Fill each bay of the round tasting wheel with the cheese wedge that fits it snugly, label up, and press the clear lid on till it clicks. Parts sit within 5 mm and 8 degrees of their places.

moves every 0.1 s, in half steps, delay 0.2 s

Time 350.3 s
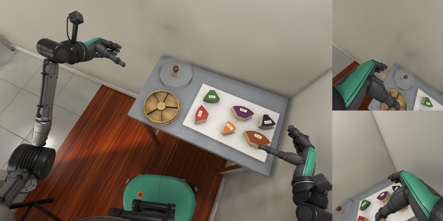C568 R579643278458552574588502548096t515488623i521606624m504606625r487607622l472604602e536640159 L450629354574568503533469411096t515512623i521394624m504394625r487393622l472396602e393631260

hold
R500504500 L500504500
R500514500e494518504 L500514500e507516498
R500528500e491536508 L500528500e511534499
R500544500e491550508 L500544500e511550498
R500552500e490552505 L500552500e511554498
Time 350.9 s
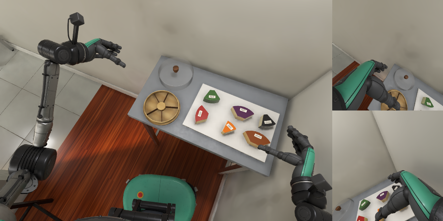C568 R579645278458552575588502548096t515488623i521606624m504606625r487607622l472604602e536640160 L450631354574567503533469411096t515512623i521394624m504394625r487393622l472396602e394632260

R500550500e492550506 L500550500e509552497
R500542500e494546504 L500544500e506548500
R500538500e497544503 L500540500e506546502
R500538500e497544503 L500540500e506546502
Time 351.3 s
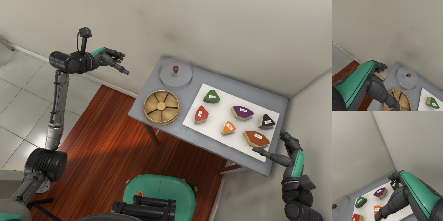C568 R579656278458552574588502548096t515488623i521606624m504606625r487607622l472604602e533651161 L450642354574567503533469411096t515512623i521394624m504394625r487393622l472396602e396643259

R500542500e496544505 L500542500e506546502
R500542500e497544503 L500540500e506546502
R500540500e497544503 L500540500e505546504
R500540500e497544503 L500540500e507548504
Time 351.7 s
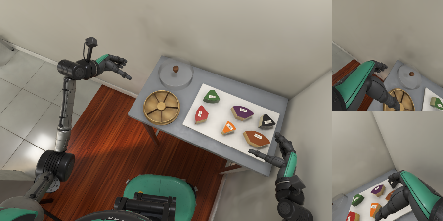C568 R579665278458552574588502548096t515488623i521606624m504606625r487607622l472604602e533660162 L450651354574568503533469411096t515512623i521394624m504394625r487393622l472396602e397653259

R500540500e496544505 L500540500e508548503
R500534500e496544505 L500532500e509546505
R500520500e498538506 L500520500e509538510
Re499522504 Le509520505
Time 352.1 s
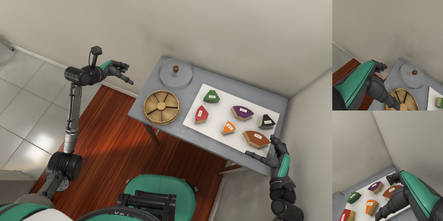C568 R579674278458552574588502548096t515488623i521606624m504606625r487607622l472604602e532669163 L450660354574567503533469411096t515512623i521394624m504394625r487393622l472396602e399663260

hold
L501496498
hold
hold
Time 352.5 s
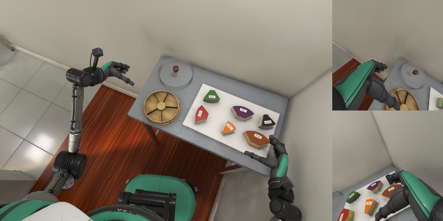C568 R579675279458552575588502548096t515488623i521606624m504606625r487607622l472604602e532675164 L450661354574567504533469411096t515512623i521394624m504394625r487393622l472396602e400668261

B501501499
B507508491
B517520479
B527531466
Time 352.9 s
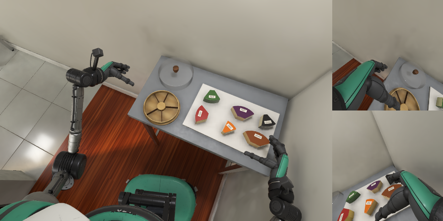C568 R579675278458552575588502548096t515488623i521606624m504606625r487607622l472604602e531674163 L450661354574568503532469411096t515512623i521394624m504394625r487393622l472396602e400668261

B533538459
L490508511 B535539458
B531535463
B522525472
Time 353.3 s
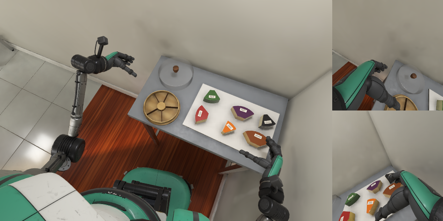C568 R574675279466552578592502539096t515488623i521606624m504606625r487607622l472604602e518674169 L454661367574567496523469408096t515512623i521394624m504394625r487393622l472396602e395668277

B510512485
hold
B499499499
B500500497
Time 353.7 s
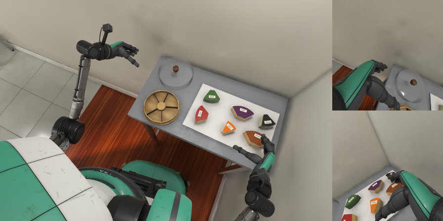C568 R570675282472552580595502532096t515488623i521606624m504606625r487607622l472604602e505674175 L456662378573567490517468407096t515512623i521394624m504394625r487393622l472396602e392668294

B501502494
B501503492
B501503490
B501502489
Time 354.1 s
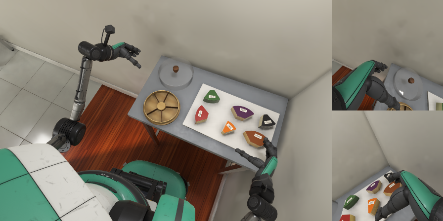C568 R572675279472552581595502531096t515488623i521606624m504606625r487607622l472604602e504674174 L459661376573568490516469406096t515512623i521394624m504394625r487393622l472396602e393668294

B500502487
B500503486
B501503484
B501503484
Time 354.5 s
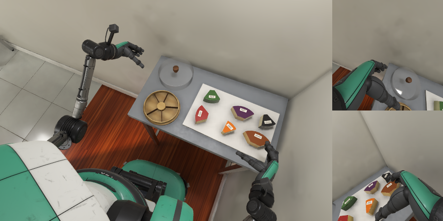C568 R573675275475552582596502528096t515488623i521606624m504606625r487607622l472604602e502674173 L463661376573568487513469406096t515512623i521394624m504394625r487393622l472396602e394668296

B501503483
B501504483
B501504482
B501504482
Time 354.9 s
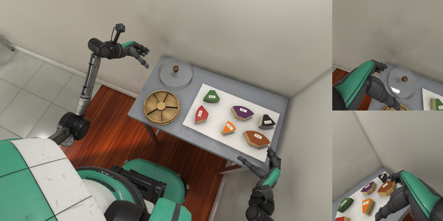C568 R573675269479552583597502523096t515488623i521606624m504606625r487607622l472604602e498674171 L469661376572567484508469405096t515512623i521394624m504394625r487393622l472396602e396668299

B501503482
B501503482
B501503483
B501504484
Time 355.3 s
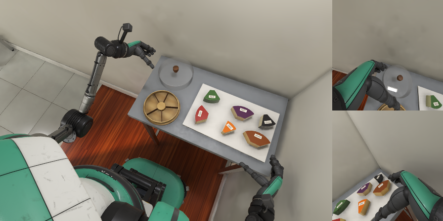C568 R574675263484552584598502518096t515488623i521606624m504606625r487607622l472604602e494674169 L476661375571567480503469405096t515512623i521394624m504394625r487393622l472396602e399668302

B501503485
B501503486
B501503487
B500503488
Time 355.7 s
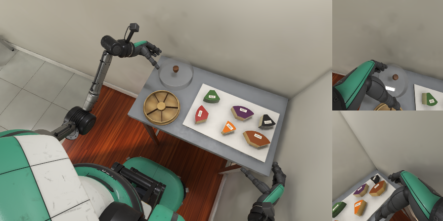C568 R575675258488552585599502513096t515488623i521606624m504606625r487607622l472604602e490674167 L481661374570567477499469405096t515512623i521394624m504394625r487393622l472396602e401668305

B500502490
B500501492
B501501494
B500501495
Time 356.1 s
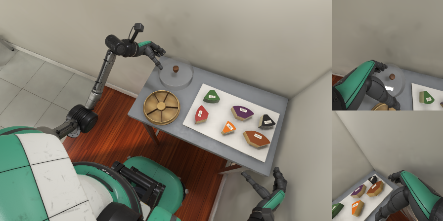C568 R575675254490552585599502510096t515488623i521606624m504606625r487607622l472604602e487674166 L485662373569567475496469405096t515512623i521394624m504394625r487393622l472396602e403668307

hold
hold
B501500499
B501500497
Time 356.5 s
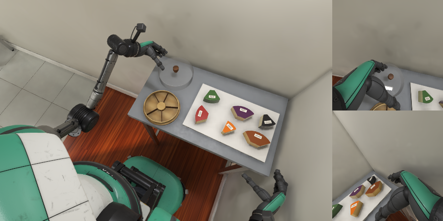C568 R575675253491552585600502509096t515488623i521606624m504606625r487607622l472604602e486674166 L487662373569567474494469405096t515512623i521394624m504394625r487393622l472396602e404668308

B500501495
B500501494
B500502493
B501502492
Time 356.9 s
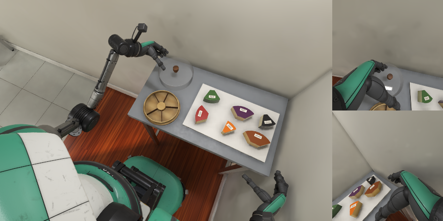C568 R575675251492552585600502508096t515488623i521606624m504606625r487607622l472604602e485674166 L488662372569568473493469405096t515512623i521394624m504394625r487393622l472396602e405668308

B500502492
B500501492
B500501492
B501501493
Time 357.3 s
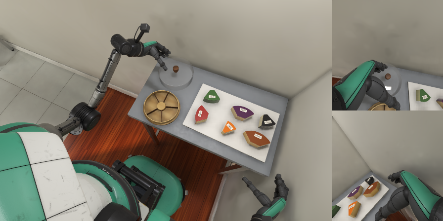C568 R575675249494552585600502506096t515488623i521606624m504606625r487607622l472604602e483674165 L491662372568567471491469405096t515512623i521394624m504394625r487393622l472396602e406668309

B501502494
B500501495
hold
B500500499
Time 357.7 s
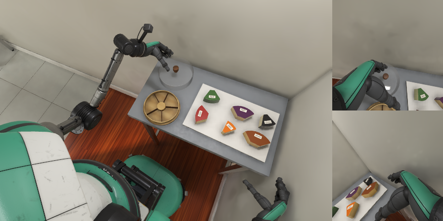C568 R575675246496552585600502504096t515488623i521606624m504606625r487607622l472604602e481674165 L493661371567568470489469406096t515512623i521394624m504394625r487393622l472396602e407668310

hold
hold
hold
hold
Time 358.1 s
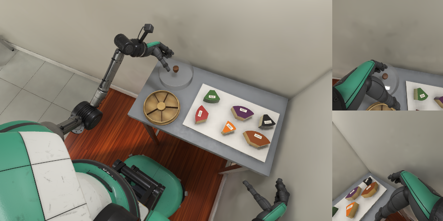C568 R575675246496552585600502503096t515488623i521606624m504606625r487607622l472604602e481674164 L494661371567568470489469406096t515512623i521394624m504394625r487393622l472396602e408668311

hold
hold
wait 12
B501503502
B505513511
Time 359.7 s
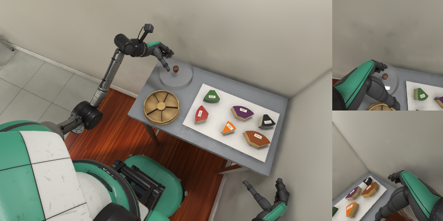C568 R575675246496552585600502503096t515488623i521606624m504606625r487607622l472604602e481674164 L494661371567567470489469406096t515512623i521394624m504394625r487393622l472396602e408668311

B510528523
B514540533
B516545537
B515542534
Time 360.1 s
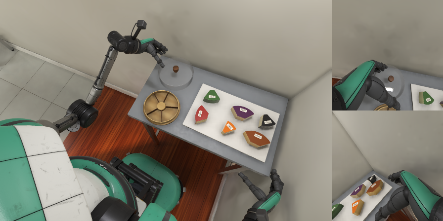C568 R570676257492551585600502508096t515488623i521606624m504606625r487607622l472604602e480674170 L484661378568568473493469405096t515512623i521394624m504394625r487393622l472396602e402668314

B511530524
B505513511
hold
hold
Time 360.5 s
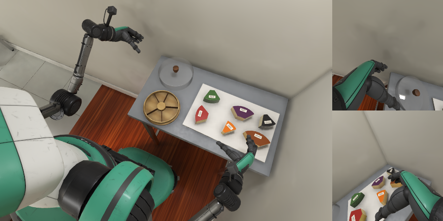C568 R554675284485553584599501516096t515488623i521606624m504606625r487607622l472604602e474674189 L457662398571567478501468405096t515512623i521394624m504394625r487393622l472396602e382668325

hold
hold
hold
hold
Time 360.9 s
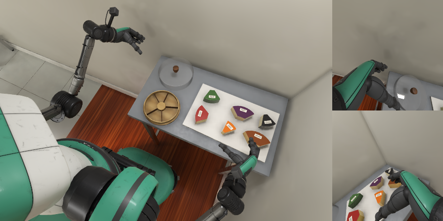C568 R557676281485552584599502516096t515488623i521606624m504606625r487607622l472604602e474674189 L461661394570568479501469405096t515512623i521394624m504394625r487393622l472396602e382668324

hold
hold
hold
hold
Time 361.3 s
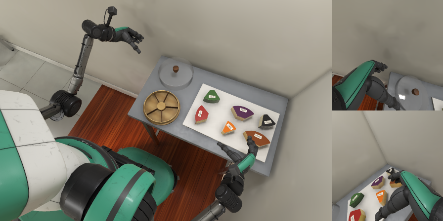C568 R556675282485552584599502516096t515488623i521606624m504606625r487607622l472604602e474674189 L459662396571567479501469405096t515512623i521394624m504394625r487393622l472396602e382668325

Rm500499500
Ri498500500m500485500r500492501l500499501
Ri496500500m500453485r500462496l502480507
Ri495500500m501446465r502438471l505448498
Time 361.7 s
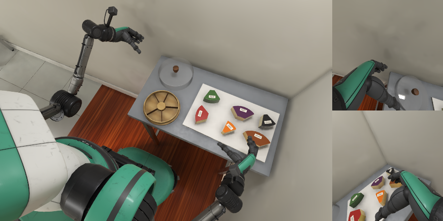C568 R556675282485552584599502516096t515488623i521606624m504605625r487606622l472604602e474674189 L459662396571567479501469405096t515512623i521394624m504394625r487393622l472396602e382668325

Rm502461454r502449450l507439471
Ri498500500m502484466r503477452l505461452
Rl502488465
Rr500500492l500501484
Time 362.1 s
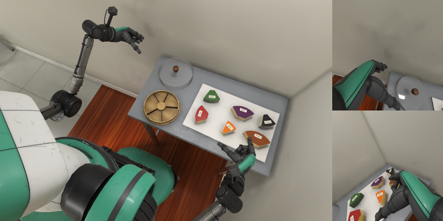C568 R556675282485552584599502516072t515488623i516604624m505546584r490541582l478542587e474674189 L460661395571568479501469405096t515512623i521394624m504394625r487393622l472396602e382668325

Rr500500498
R502500501500502500500t500505501i500495501l500501497
R505500504498506499500t500511502i500489502e504500499
R511500510494514500500t500508501i500491501e508502501
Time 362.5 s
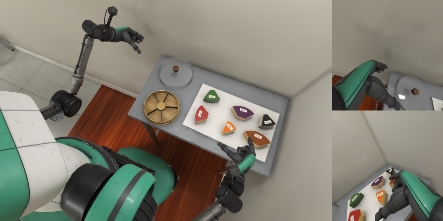C568 R556675282485552584599502516071t515488623i515605624m506543575r490540566l478539561e474674189 L460661395571567479501469405096t515512623i521394624m504394625r487393622l472396602e382668325

R518502515492524499500t500505500i500494500e511506510
R525502519490530499500t500503500i500497500e513514523
R528504522490534499500t500501500e521518532
R530502525487536500500t500507501i500492501m500500498r500500499l501500499e530518536
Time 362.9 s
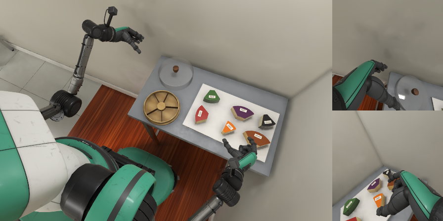C568 R559676284493555583600502506056t515498625i515594625m506543575r490540566l478539560e475675190 L460661395571567479501469405096t515512623i521394624m504394625r487393622l472396602e382668325

R530502525487538500500t500502500i500499500m500500499r500499500l501500500e537520542
R532502524487540502500t500503500i500497500r500499500e532524561
R535504522489540502500t500499499i500504499m500500501e526528579
R534502524489538502500
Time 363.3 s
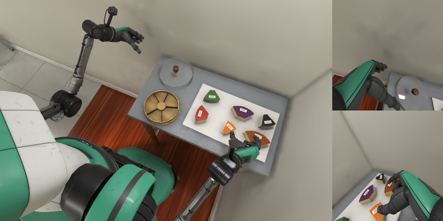C568 R567677289517563576597502477049t515502625i515590626m506543574r490540566l479539559e481679197 L460662395571568479501469405096t515512623i521394624m504394625r487393622l472396602e382668325

R532504525488538504500r500501500
R534502524488538504500
R534502524487538506500
R534502524489538507500
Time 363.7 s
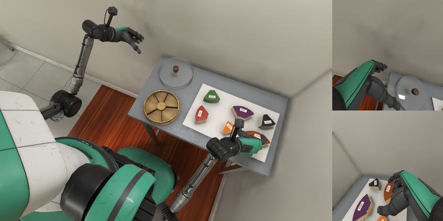C568 R573678293532568566589502454051t515502624i515592625m506543574r490540566l479539560e486684215 L460662395571568479501469405096t515512623i521394624m504394625r487393622l472396602e382668325

R533502526489538507500e540490581
R533504526489538507500
R536502525491538508500
R536504525492536510500
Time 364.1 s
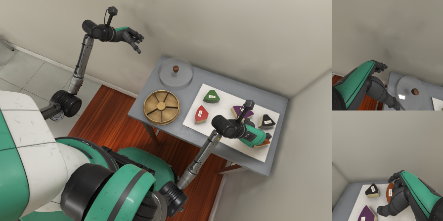C568 R582679299546576547570501429052t515502624i515593625m506543574r490540566l479539560e494684233 L460661396571568479501469405096t515512623i521394624m504394625r487393622l472396602e382668325

R536502525492536510500
R536502525492538510500
R536504525494538511500
R537504523496538511500
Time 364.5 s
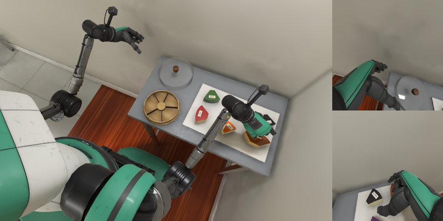C568 R590680303551581529549500413052t515502624i515593625m506543574r490540566l479539560e501678251 L460662396571568479502469405096t515512623i521394624m504394625r487393622l472396602e382668325

R537504523496538511500
R535506520497534509500
R530514518497528509500
R519518513499520508500
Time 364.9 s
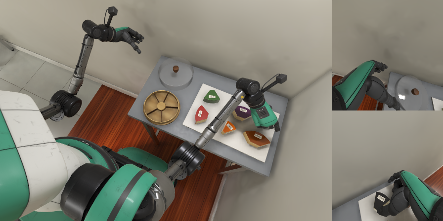C568 R597682308550586512523500403052t515502624i515593625m506543574r490540566l479539560e509665267 L460662396571568479502469405096t515512623i521394624m504394625r487393622l472396602e382668325

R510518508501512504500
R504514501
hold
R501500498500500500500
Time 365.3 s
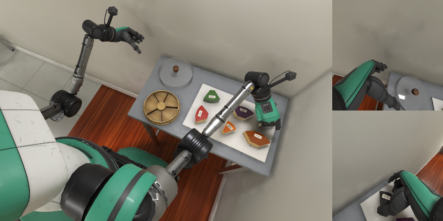C568 R601685311547588505510500400052t515502624i515593625m506543574r490540566l479539560e515653275 L460662396571568479501469405096t515512623i521394624m504394625r487393622l472396602e382668325

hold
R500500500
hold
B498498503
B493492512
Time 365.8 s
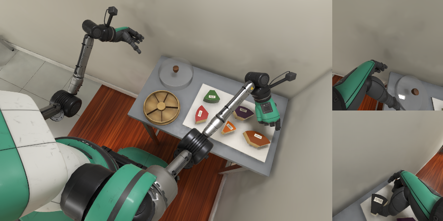C568 R601686310547588505510500400052t515502624i515593625m506543574r490540566l479539560e515653275 L460662396571567479501469405096t515512623i521394624m504394625r487393622l472396602e382668325

B486482525
B479473537
B475468545
B473466548
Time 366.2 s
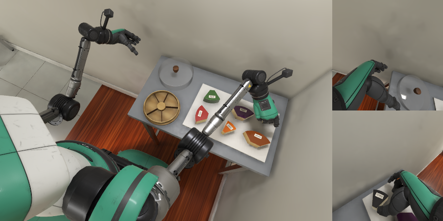C568 R600686314547588506513500401052t515502624i515593625m506543574r490540566l479539560e516653275 L456662394572567481505468405096t515512623i521394624m504394625r487393622l472396602e381668319

B474466547
B477470542
B483478532
B490487519
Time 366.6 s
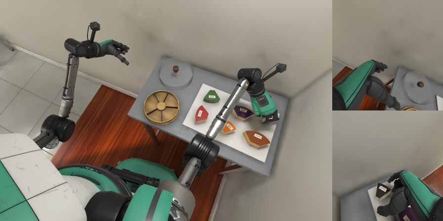C568 R598685321545588513528500404052t515502624i515593625m506543574r490540566l479539560e520653272 L444661379573568492519469407096t515512623i521394624m504394625r487393622l472396602e380668298

hold
hold
hold
hold
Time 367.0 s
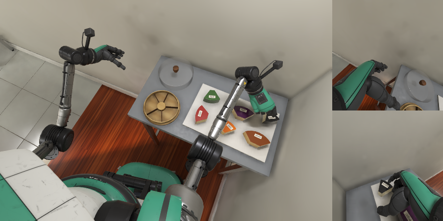C568 R598686324544588516533500405052t515502624i515593625m506543574r490540566l479539560e522653271 L441661374574568496524469408096t515512623i521394624m504394625r487393622l472396602e381668288

hold
hold
hold
hold
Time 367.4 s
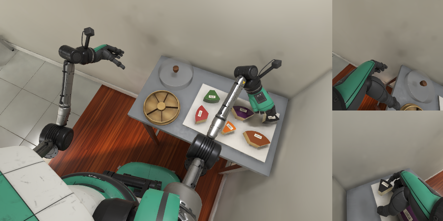C568 R597686325544588515533500405052t515502624i515593625m506543574r490540566l479539560e522653271 L440661375574567496523469408096t515512623i521394624m504394625r487393622l472396602e381668288

hold
hold
R504498495501502498500
R507496492502506494500
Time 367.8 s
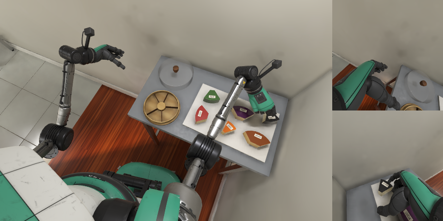C568 R597686325544588515533500405052t515502624i515593625m506543574r490540566l479539560e522653271 L440662375574567496523469408096t515512623i521394624m504394625r487393622l472396602e381668288

R511494485503512491500
R515494480504516487500
R519494475504520482500
R522494474505522480500
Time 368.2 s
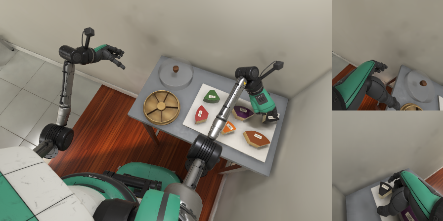C568 R599685323550586514527500404052t515502624i515593625m506543574r490540566l479539560e522653271 L440661375574567496523469408096t515512623i521394624m504394625r487393622l472396602e381668288

R518500477503520484500
R515506482502516488500
R508510488501510492500
R504510493499506496500
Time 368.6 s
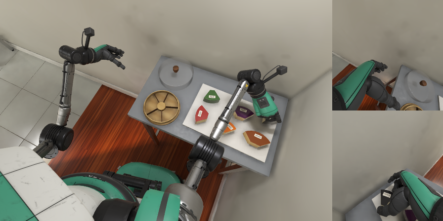C568 R604684317561579508513500401052t515502624i515593625m506543574r490540566l479539560e524653270 L440661375574567496523469408096t515512623i521394624m504394625r487393622l472396602e381668288

R501506498501502498500
R500502500
hold
hold
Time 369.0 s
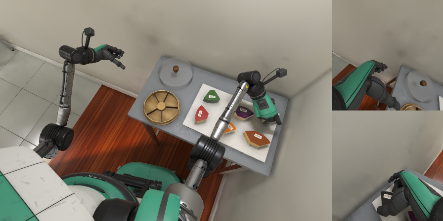C568 R605686316564577506509500400052t515502624i515593625m506543574r490540566l479539560e524653270 L440662375574567496523469408096t515512623i521394624m504394625r487393622l472396602e381668288

R499510502t500501500i500499500
R499524504t500503500i500496500
R496540505t500506501i500494501m500500499
R497546503500498500500t500503500i500497500m499500500
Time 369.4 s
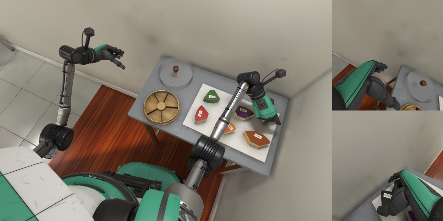C568 R605687316564577506509500400051t515502624i515592625m506543574r490540566l479539560e524653270 L440661375574567496523469408096t515512623i521394624m504394625r487393622l472396602e381668288

R499536502t500503500i500497500m499500500
R499522502t500507500i500493500m500500499r500500498l500500499
R500510500t500502500i500497500m501500500r499500500l500499500
Rt500499500i500501500r500500501l500499500
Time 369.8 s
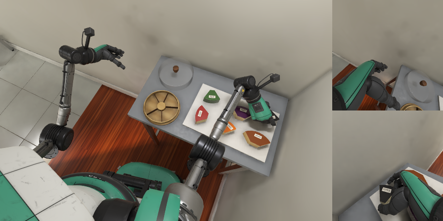C568 R604695317564576506510500400044t515506624i515587625m506543574r490540566l479539560e524652270 L440662375574568496523469408096t515512623i521394624m504394625r487393622l472396602e381668288

Rr500500501
R500498500t500502500i500497500
Rt500504500i500495500l500501500
Rt500505500i500495500
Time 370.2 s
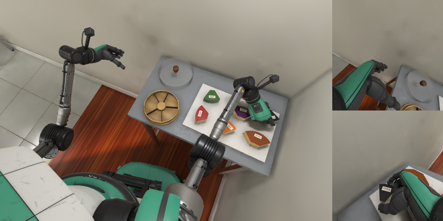C568 R604697317564576506510500400041t515508624i515585625m507543574r490540566l479538560e524652270 L440661375574567496523469408096t515512623i521394624m504394625r487393622l472396602e381668288

Rt500504500i500495500
Rt499500500i500499500
Rt500505500i500494500m500500499r500500499l500500499
Rt501511499i501489499m500500497r500500497l500500497
Rt501515498i501486498l501500497
R500496500m500500497r500500497
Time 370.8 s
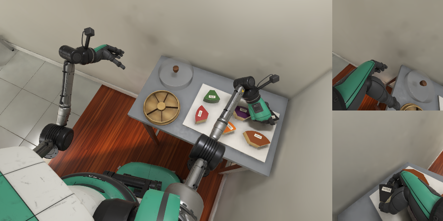C568 R604696317564577507510500400035t515512625i515580626m507543573r490540565l478539559e524652270 L440661375574567496523469408096t515512623i521394624m504394625r487393622l472396602e381668288

R500486500t501516498i501485498m500500497r500500497l501501498
R498470499m500500497l501500498
R496446501500498500500m500500497r500500497l500500498
R491430501500496500500
